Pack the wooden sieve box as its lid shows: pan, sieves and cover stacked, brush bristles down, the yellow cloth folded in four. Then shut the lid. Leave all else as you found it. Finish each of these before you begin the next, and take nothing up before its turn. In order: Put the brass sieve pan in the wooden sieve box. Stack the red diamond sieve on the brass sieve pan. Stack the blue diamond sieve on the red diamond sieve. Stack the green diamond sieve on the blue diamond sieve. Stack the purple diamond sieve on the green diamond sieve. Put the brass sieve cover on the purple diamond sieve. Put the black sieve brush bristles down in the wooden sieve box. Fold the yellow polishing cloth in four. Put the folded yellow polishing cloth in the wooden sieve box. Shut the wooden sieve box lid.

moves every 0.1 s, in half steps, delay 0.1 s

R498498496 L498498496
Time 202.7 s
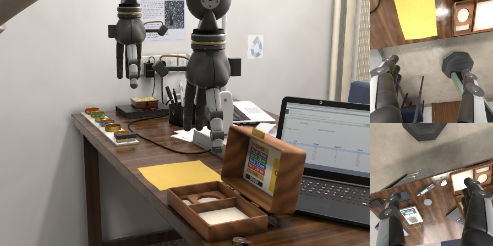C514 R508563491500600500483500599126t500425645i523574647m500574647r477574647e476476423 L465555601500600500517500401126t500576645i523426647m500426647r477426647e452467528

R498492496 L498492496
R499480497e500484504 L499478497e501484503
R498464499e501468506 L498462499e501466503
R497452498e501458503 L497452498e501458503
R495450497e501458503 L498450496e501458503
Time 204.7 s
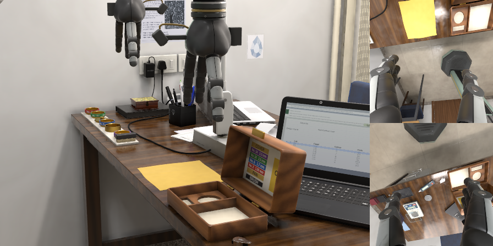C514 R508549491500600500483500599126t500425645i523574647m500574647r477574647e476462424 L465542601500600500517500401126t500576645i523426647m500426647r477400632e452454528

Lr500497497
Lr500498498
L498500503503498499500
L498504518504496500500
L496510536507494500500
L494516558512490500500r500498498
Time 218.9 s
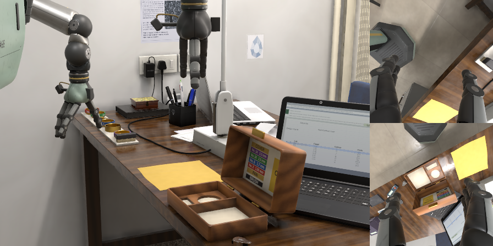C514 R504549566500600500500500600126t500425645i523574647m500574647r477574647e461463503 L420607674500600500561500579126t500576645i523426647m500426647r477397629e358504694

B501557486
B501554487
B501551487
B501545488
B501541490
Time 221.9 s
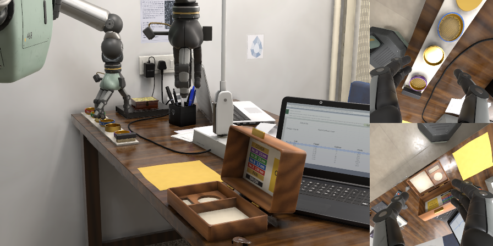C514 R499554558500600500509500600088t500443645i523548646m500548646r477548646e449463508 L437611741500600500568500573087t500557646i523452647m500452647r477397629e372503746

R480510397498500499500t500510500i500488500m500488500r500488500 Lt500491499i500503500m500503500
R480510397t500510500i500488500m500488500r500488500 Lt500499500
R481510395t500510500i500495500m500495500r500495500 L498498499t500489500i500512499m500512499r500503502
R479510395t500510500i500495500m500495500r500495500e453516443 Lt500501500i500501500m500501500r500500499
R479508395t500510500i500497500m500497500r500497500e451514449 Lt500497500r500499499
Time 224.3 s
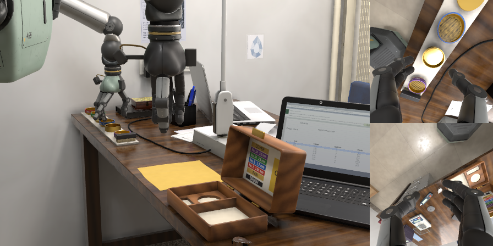C514 R489560504500600500509500600046t500467645i523531646m500531646r477531646e423472476 L437614742500600500568500573072t500546645i523456647m500456647r477397629e374504747

L498538506
L497528501
L498514499e506508502
Le500510500
L499498497500500500500
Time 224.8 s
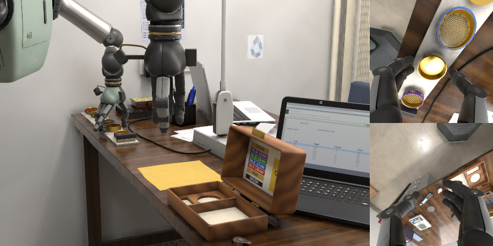C514 R489560504500600500509500600046t500467645i523531646m500531646r477531646e423472476 L436624743500600500568500573072t500546645i523456647m500456647r477397629e378505748

Lt500499500i500502500m500502500
Lt500495500i500505500m500505500
L498498499
Li500505500m500505500
Lt500496500i500505500m500505500
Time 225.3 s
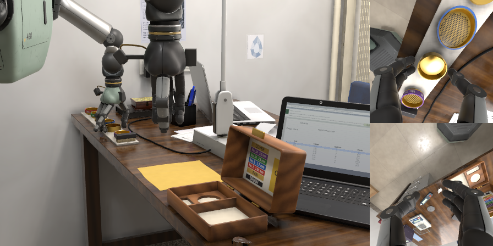C514 R489560504500600500509500600046t500467645i523531646m500531646r477531646e423472476 L437624743500600500568500573066t500543645i523460647m500460647r477397629e378506748

Lt500495500i500505500m500505500
Li500505500m500505500
Lt500495500i500505500m500505500
Lt500495500i500505500m500505500
Lt500495500i500505500m500505500
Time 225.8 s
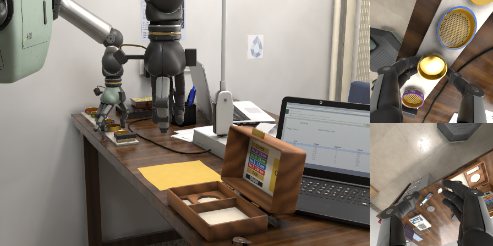C514 R489560504500600500509500600046t500467645i523531646m500531646r477531646e423472476 L436624743500600500568500573054t500538645i523466647m500466647r477397629e378506748

Lt500500499i500505500m500500499
Lt500498499i500502499m500502499r500501501
Lt500494499i500504499m500505499r500503503
Lt500490498i500505498m500507499r500506505
L498494499t500489498i500506499m500507499r500506505
L498472499r500506505
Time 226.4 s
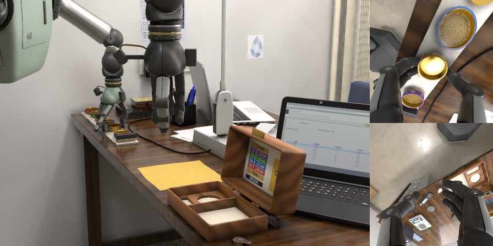C514 R489560504500600500509500600046t500467645i523531646m500531646r477531646e423472476 L436624743500600500568500573051t500536645i523469647m500468646r477399631e378506748

L502452494i500507499m500507499r500506505
L512446468500498500500t500491499r500506505
L525454441500496500500r500507505
L539472418500496500500
L544490407500494500500
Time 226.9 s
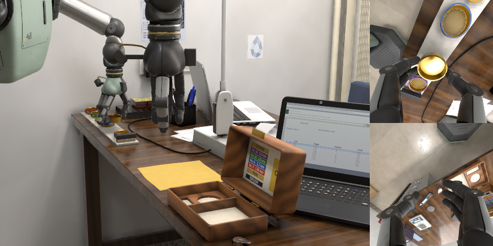C514 R488560504500600500509500600046t500467645i523531646m500531646r477531646e423472476 L439613737500600500567500574050t500535645i523469647m500468646r477408638e377504748

L544498401500494500500r500502501
L544500401500494500500r500503501
L545498399500494500500
L544496401500492500500r500504502
L542498400500492500500r500506503
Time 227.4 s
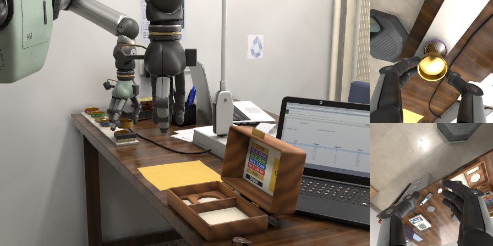C514 R489560504500600500509500600046t500467645i523531646m500531646r477531646e423472476 L452612710500600500563500578050t500535645i523469647m500468646r477414641e399509750

L544498401498494499500
L545498399498494499500e622520466
L544498401500494500500r500504502
L546496401500494500500
L542498400500492500500e617502437
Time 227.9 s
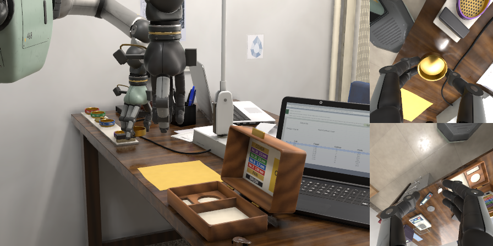C514 R489560504500600500509500600046t500467645i523531646m500531646r477531646e423472476 L464612683500600500557500582050t500535645i523469647m500468646r477420644e430516742

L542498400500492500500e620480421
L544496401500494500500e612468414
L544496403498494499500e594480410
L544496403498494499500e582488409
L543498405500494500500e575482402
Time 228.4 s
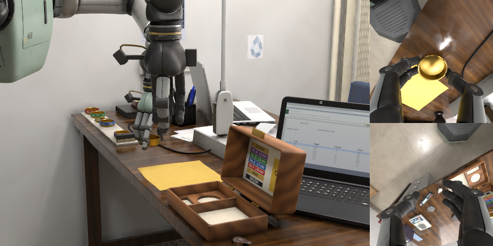C514 R489560504500600500509500600046t500467645i523531646m500531646r477531646e422472476 L477612656499600500552500585050t500535645i523469647m500468646r477422645e460512721

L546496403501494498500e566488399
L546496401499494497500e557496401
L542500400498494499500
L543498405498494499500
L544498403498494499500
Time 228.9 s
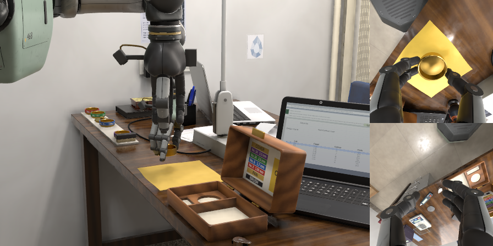C514 R489560504500600500509500600046t500467645i523531646m500531646r477531646e422472476 L489612629500600500547500588048t500535645i523469647m500470646r477422645e477510694

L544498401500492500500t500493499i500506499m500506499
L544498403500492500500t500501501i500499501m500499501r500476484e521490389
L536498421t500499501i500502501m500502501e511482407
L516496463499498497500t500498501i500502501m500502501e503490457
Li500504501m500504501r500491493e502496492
